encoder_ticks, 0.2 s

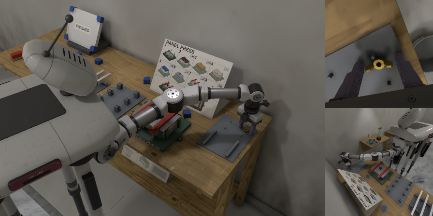R joints -6 100 97 44 78 92 -39, 903 -187 13, 0 0 -100, 2 -100 0, 54. Torso joints 489. Base. Camera -38 -783 1029, 45 62 -65, 80 -59 -1
1975,3182,3154,2553,2937,3095,1610,54,489,0,0,2048

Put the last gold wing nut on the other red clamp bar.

1975,3182,3154,2553,2937,3094,1610,30,489,0,0,2048
